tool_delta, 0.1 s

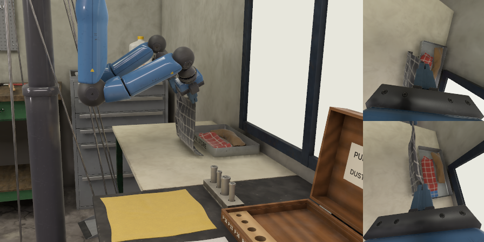R 47 256 1486, 18 73 66, 86 -44 25, 2. L -20 256 1715, 35 88 32, 86 -44 25, 2. Base. Camera 1289, 0 23 97, 100 -1 0

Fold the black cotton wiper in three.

R497478504503500502498 L498477505503500501498
